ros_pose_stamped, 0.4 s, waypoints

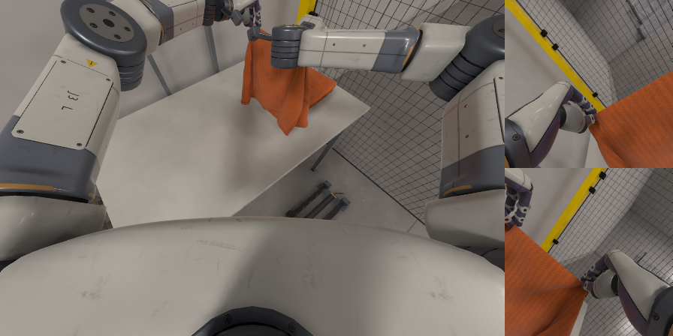R 687 -162 1214, 51 -30 -81, 70 -41 59, 0, tips 14 41 124, 22 50 126, 5 51 126, -13 47 122, -28 49 109. L 843 -15 1213, 42 -40 -81, -58 57 -58, 0, tips 15 -38 124, 21 -50 126, 8 -50 126, -13 -47 121, -28 -49 110. Base. Head 0 63. Camera 114 0 1515, 45 0 -89, 0 -100 0
right_pose: {position: {x: 0.6865, y: -0.1616, z: 1.2140}, orientation: {x: 0.826, y: 0.473, z: 0.153, w: 0.267}}
right_gripper: {position: 0.0000}
right_thumb: {thumb_x: 0.0140, thumb_y: 0.0406, thumb_z: 0.1244}
right_index: {index_x: 0.0224, index_y: 0.0500, index_z: 0.1256}
right_middle: {middle_x: 0.0054, middle_y: 0.0511, middle_z: 0.1259}
right_ring: {ring_x: -0.0130, ring_y: 0.0469, ring_z: 0.1219}
right_little: {little_x: -0.0276, little_y: 0.0490, little_z: 0.1090}
left_pose: {position: {x: 0.8429, y: -0.0150, z: 1.2131}, orientation: {x: -0.371, y: 0.877, z: -0.281, w: 0.120}}
left_gripper: {position: 0.0000}
left_thumb: {thumb_x: 0.0152, thumb_y: -0.0383, thumb_z: 0.1238}
left_index: {index_x: 0.0215, index_y: -0.0501, index_z: 0.1256}
left_middle: {middle_x: 0.0083, middle_y: -0.0501, middle_z: 0.1262}
left_ring: {ring_x: -0.0125, ring_y: -0.0467, ring_z: 0.1215}
left_little: {little_x: -0.0279, little_y: -0.0492, little_z: 0.1095}
base: {forward: 0.0000, left: 0.0000, turn_left: 0.000}
head: {pan: 0.001, tilt: 1.100}

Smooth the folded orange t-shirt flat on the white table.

right_pose: {position: {x: 0.6837, y: -0.1593, z: 1.2114}, orientation: {x: 0.826, y: 0.474, z: 0.151, w: 0.264}}
right_thumb: {thumb_x: 0.0192, thumb_y: 0.0760, thumb_z: 0.1055}
right_index: {index_x: 0.0181, index_y: 0.0282, index_z: 0.1147}
right_middle: {middle_x: 0.0049, middle_y: 0.0400, middle_z: 0.1202}
right_little: {little_x: -0.0275, little_y: 0.0496, little_z: 0.1090}
left_pose: {position: {x: 0.8403, y: -0.0126, z: 1.2111}, orientation: {x: -0.371, y: 0.877, z: -0.281, w: 0.120}}
left_thumb: {thumb_x: 0.0191, thumb_y: -0.0712, thumb_z: 0.1074}
left_index: {index_x: 0.0186, index_y: -0.0289, index_z: 0.1149}
left_middle: {middle_x: 0.0053, middle_y: -0.0388, middle_z: 0.1195}
left_ring: {ring_x: -0.0125, ring_y: -0.0466, ring_z: 0.1215}
base: {forward: -0.0001, left: 0.0002, turn_left: 0.000}
head: {pan: 0.000, tilt: 1.098}
